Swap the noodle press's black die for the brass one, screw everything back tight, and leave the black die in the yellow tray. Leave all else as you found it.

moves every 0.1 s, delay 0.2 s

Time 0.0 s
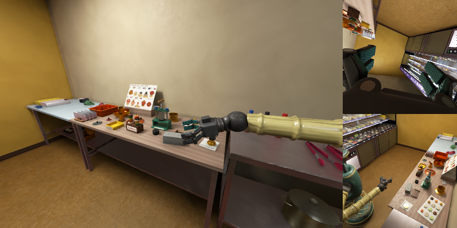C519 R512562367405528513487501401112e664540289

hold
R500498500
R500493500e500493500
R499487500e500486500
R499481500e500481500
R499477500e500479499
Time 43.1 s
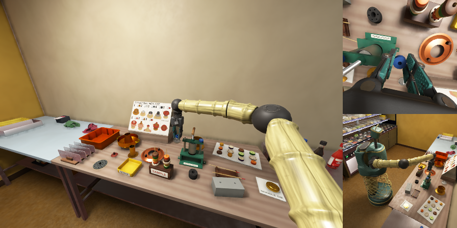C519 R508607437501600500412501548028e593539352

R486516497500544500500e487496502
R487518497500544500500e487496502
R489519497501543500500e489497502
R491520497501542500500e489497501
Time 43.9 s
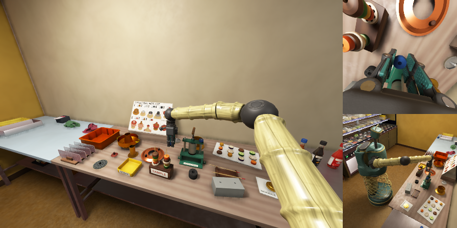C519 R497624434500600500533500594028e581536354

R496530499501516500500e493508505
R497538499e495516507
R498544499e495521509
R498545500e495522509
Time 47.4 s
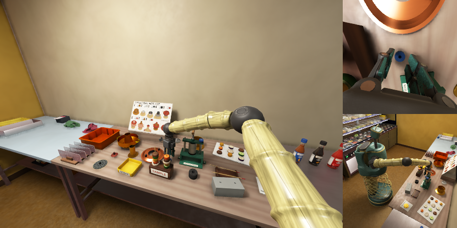C519 R494646433500600500567500574038e576543358

R502449499500528500500
R504449499500530500500e499470485
R509449500500532501500e502471484
R516450500500533501500e504470483
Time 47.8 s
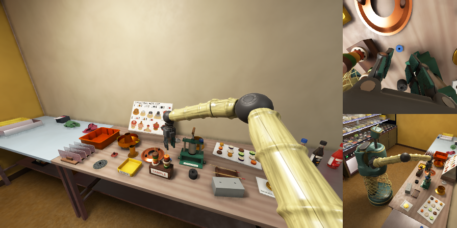C519 R495623433500600500591499542041e575529352

R522453499500533500500e507471482
R527457498500534500500e510474481
R532461498500535500500e512475480
R538464498500536500500e514476479
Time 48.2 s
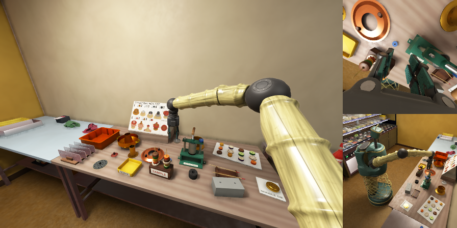C519 R503602433500600500600500492041e578516344

R540469498500536500500e515479480
R543473498500536500500
R545476499500535500500
R546478498500535500500e515484481
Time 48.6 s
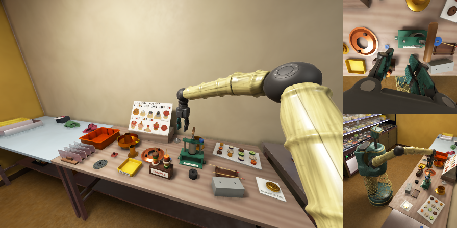C519 R520587433500600500580500440041e584505335

R548486498500535500500e517488482
R549497498500534500500e515491485
R541516498499532500500e511496491
R531532499500531499500e506501498
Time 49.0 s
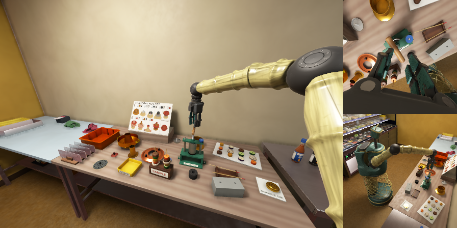C519 R541580432500600501538501407041e592498326

R519544500500530499500e499503504
R509545500500528500500e493504507
R502534500500524500500e489502507
R500522499500520499500e489500505
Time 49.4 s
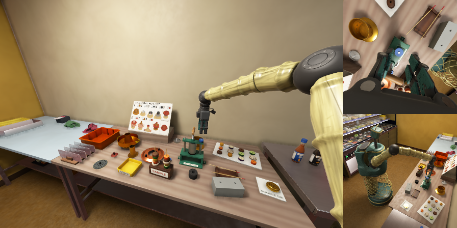C519 R553595432500600500491500400041e595498324

R499511499501513499500
R499506500501506500500
R500502500500503500500
hold
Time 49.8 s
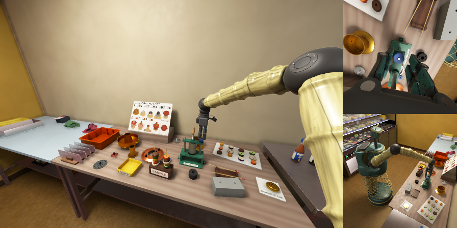C519 R554604432500600500466500406041e591499326

hold
hold
hold
hold
R497509501
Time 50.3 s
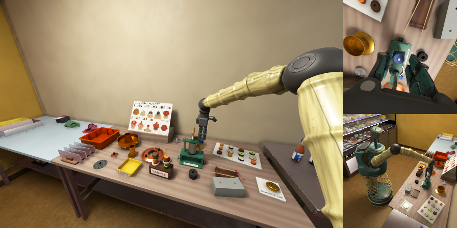C519 R554604432500600500464500407041e590499327

R496518501
R497520501
R499515500
R500507499
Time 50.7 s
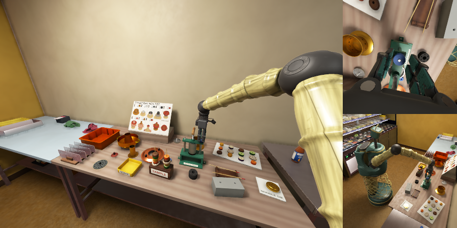C519 R553610432500600500464500407041e589501329

R499502499
R499500500
R500500500500499500478
Re505502500
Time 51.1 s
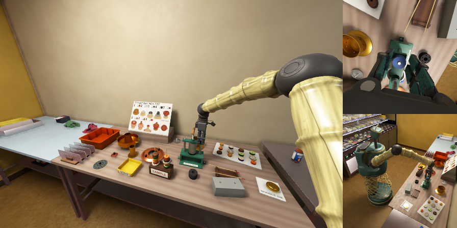C519 R553613432500600500464500407041e588501330

hold
hold
hold
hold
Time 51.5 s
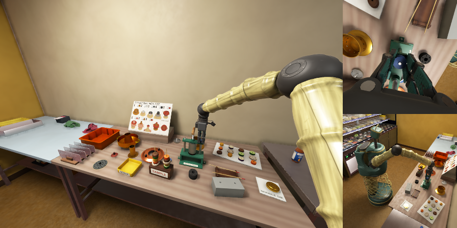C519 R553613432500600500465500406026e589502330

R499500499500478500504
R499500499500456500500e524514502
R499500499499449500500
R499500499499448500500e526518503
R499500499499448500500
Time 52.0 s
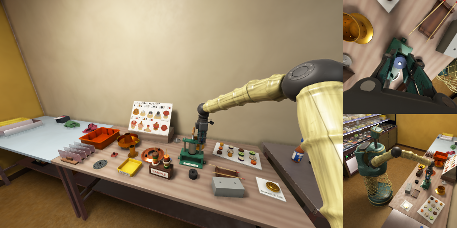C519 R553612432500600500517500401026e597506330

R499500499499447500500e523520504
R499500499499447500500
R499500499498447499500e518520505
R499500499498448499500
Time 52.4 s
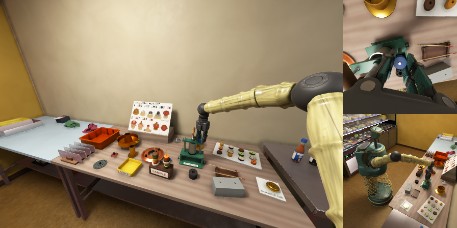C519 R553612432500600501576501435026e605512331

R499501499499447499500
R499501499499447499500e514518504
R499501499499448499500
R499501499499447499500e511517503
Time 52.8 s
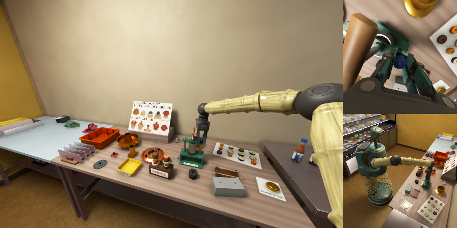C519 R553612432500600501600500509026e612519332

R499501499499447499500
R499501499499447499500e510516503
R499501499499448499500
R499501499499448499500e508514503
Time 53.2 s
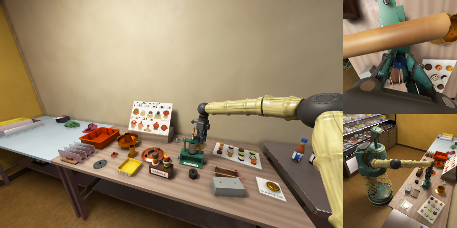C519 R553612432500600500562500578026e618526334

R499501499499447500500
R499501499499447500500e507515503
R499501499499448499500
R499501499499447499500
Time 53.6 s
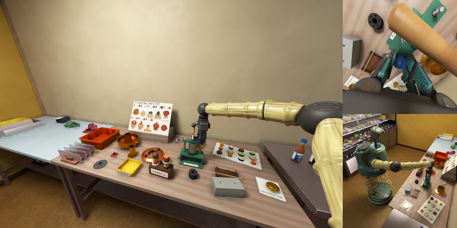C519 R553612432500600501487499599026e621533335

R499501499499446499500e505513503
R499501499499448499500
R499501499498447499500e503512503
R499501499498447499500
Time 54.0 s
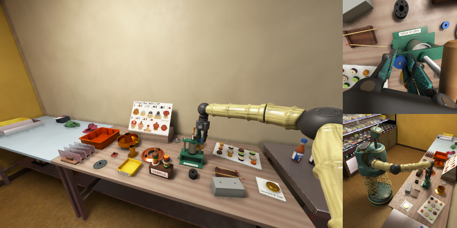C519 R553612432500600501420499560026e624538335

R499501499499448499500e502511504
R499501499499448499500
R499501499499452499512e501509503
R499501499499468499500
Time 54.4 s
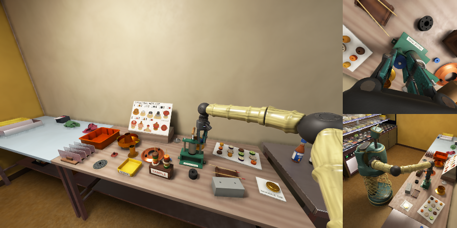C519 R553612432499600500403499476026e626544336

hold
hold
hold
hold
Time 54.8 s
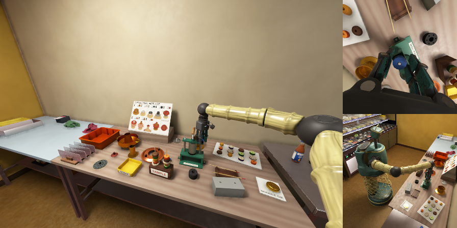C519 R553612432500600500414500450038e627545337

R499500500501522500500
R499500500501544500500e498493499
R499499499500551500500
R500500500500550500500e496491499
R500499500501551500500
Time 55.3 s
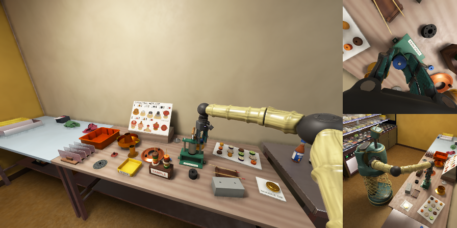C519 R553612432500600500402500481038e626544337

R500499499501552500500e496490498
R500499500500551500500
R499500500500551500500e495490499
R499499500501551500500
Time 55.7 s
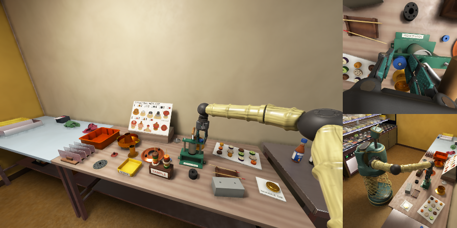C519 R553612432500600500423500564038e624538336

R499499499501551500500e494489499
R499499499500552500500
R500499500500551500500e493488498
R500499500501551500500
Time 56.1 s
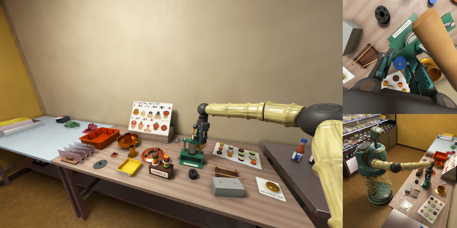C519 R553612432500600500481500598038e622534335

R500499500501551500500e492487498
R499499500500552500500
R499499500500552500500e491487498
R499499499501552500500
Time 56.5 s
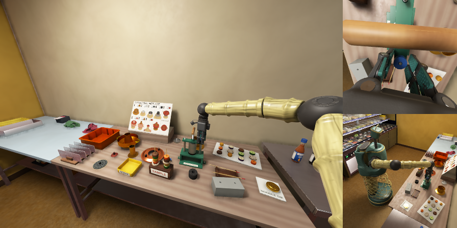C519 R553612432500600500556500583038e619528334

R500500499501553500500e489485497
R500499500500554500500
R499499500500554500500e485484498
R500499500501553500500
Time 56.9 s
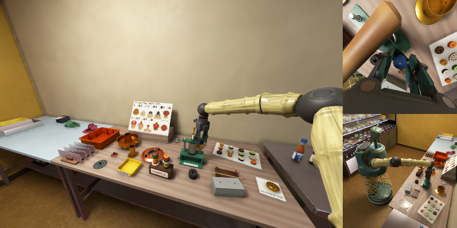C519 R553612432500600500599500516038e614522333

R500499499501553500500
R499498500500555500500e481482497
R499499500500556500500
R500500500501557500500e478482496
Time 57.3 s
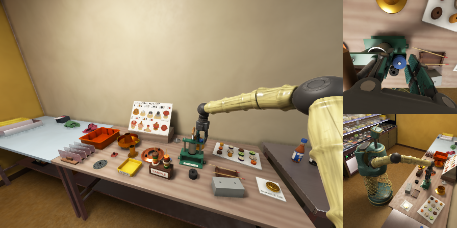C519 R553612432500600500578500438038e606513332

R500499499501557500500
R499498499501556500500e473482496
R499499500501555500500
R499500500500556501500e470484497
